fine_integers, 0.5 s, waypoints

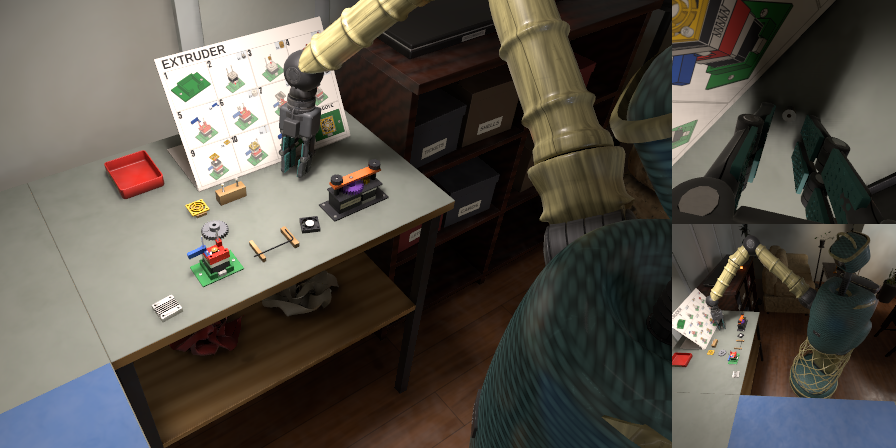R 653 -626 26, 5 15 -99, -98 20 -2, 30. Base. Camera 293 447 895, 17 -71 -68, -97 -26 2
65294,-62626,2594,-19088,23262,1292,2994,0,0,0

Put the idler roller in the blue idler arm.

65329,-62622,2574,-19088,23258,1311,0,23,2,-1
